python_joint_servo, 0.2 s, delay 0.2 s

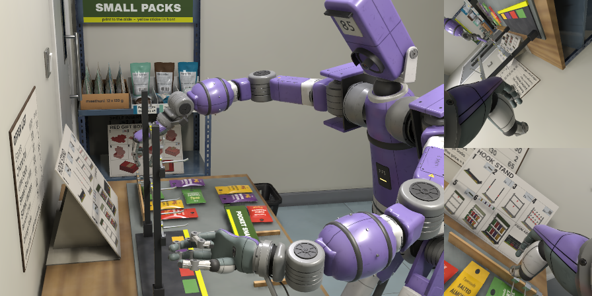R joints 102 76 -89 76 78 -40 19, 560 -528 143, 10 0 -100, 97 -22 9, 12, tips 15 28 124, 15 66 125, 6 44 74, -10 40 66. L joints 91 39 -71 43 -4 43 -22, 765 267 252, 99 -11 11, 10 99 11, 40, tips 15 -19 125, 24 -74 125, 7 -74 125, -10 -40 66. Torso joints 469. Base. Camera 1111 1102 757, -43 -85 -31, -89 45 2
right.servo_j([1.774, 1.334, -1.550, 1.329, 1.363, -0.700, 0.327])
right.gripper.move(0.012)
right.move_thumb(0.015, 0.028, 0.124)
right.move_index(0.015, 0.066, 0.125)
right.move_middle(0.006, 0.044, 0.074)
right.move_ring(-0.010, 0.040, 0.066)
left.servo_j([1.581, 0.689, -1.237, 0.743, -0.067, 0.743, -0.389])
left.gripper.move(0.040)
left.move_thumb(0.015, -0.019, 0.125)
left.move_index(0.024, -0.074, 0.125)
left.move_middle(0.007, -0.074, 0.125)
left.move_ring(-0.010, -0.040, 0.066)
torso.move(0.469)
base.move(0.000, 0.000, 0.000)

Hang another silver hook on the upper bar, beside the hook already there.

right.servo_j([1.652, 1.217, -1.533, 1.009, 1.552, -0.629, 0.092])
right.gripper.move(0.011)
right.move_index(0.015, 0.065, 0.125)
right.move_middle(0.006, 0.043, 0.074)
left.servo_j([1.580, 0.689, -1.236, 0.743, -0.066, 0.743, -0.390])
left.move_thumb(0.014, -0.019, 0.124)
